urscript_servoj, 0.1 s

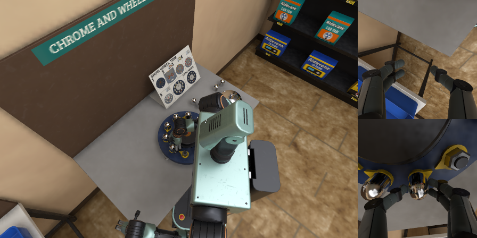R joints -39 17 130 20 -78 -120, 256 -242 84, 19 16 -97, -65 76 0, 41, tips 0 -29 145, 12 29 146, -12 30 147. L joints -12 5 127 4 -94 -12, 413 251 161, 35 0 -94, -91 25 -33, 52, tips 0 35 146, 12 -34 146, -12 -34 146. Torso joints 848. Base. Camera 161 240 1292, 6 -50 -87, -99 -12 0
servoj([-0.6815, 0.3004, 2.2755, 0.3539, -1.3545, -2.0958]) # right
rq_move(171) # right
set_thumb([0.000, -0.029, 0.145]) # right
set_index([0.012, 0.029, 0.146]) # right
set_middle([-0.012, 0.030, 0.147]) # right
servoj([-0.2123, 0.0808, 2.2100, 0.0656, -1.6429, -0.2059]) # left
rq_move(150) # left
set_thumb([0.000, 0.035, 0.146]) # left
set_index([0.012, -0.034, 0.146]) # left
set_middle([-0.012, -0.034, 0.146]) # left
set_torso([0.848])
set_base([0.000, 0.000, 0.0000])

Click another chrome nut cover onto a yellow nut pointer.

servoj([-0.6812, 0.3018, 2.2739, 0.3550, -1.3554, -2.0949]) # right
rq_move(154) # right
set_thumb([0.000, -0.034, 0.145]) # right
set_index([0.012, 0.033, 0.146]) # right
set_middle([-0.012, 0.035, 0.147]) # right
rq_move(148) # left
set_thumb([0.000, 0.034, 0.146]) # left
set_index([0.012, -0.034, 0.147]) # left
set_base([0.000, 0.000, 0.0002])
